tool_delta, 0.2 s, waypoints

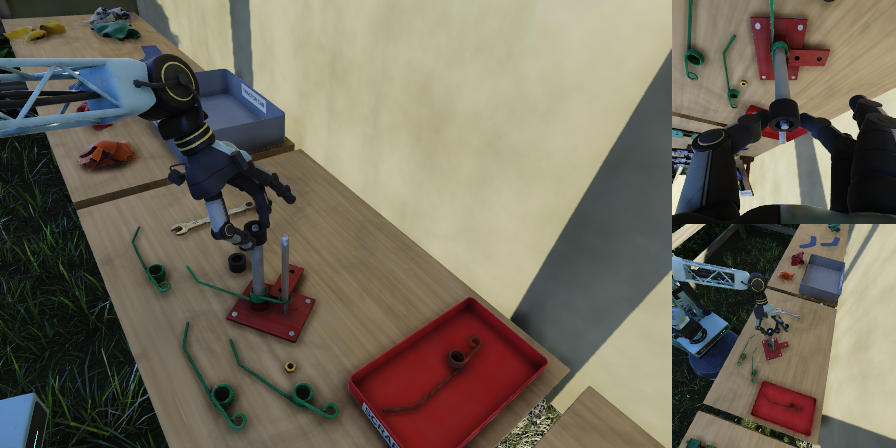R -109 488 559, 47 88 -8, 31 -8 95, 35, tips 0 -31 176, 30 94 177, 0 28 178, -30 95 176. Base. Camera 716, 6 64 77, 100 -9 0

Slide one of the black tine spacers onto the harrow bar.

R509499516500500500485t500508498i500500500m500488497r500500500 B500500500
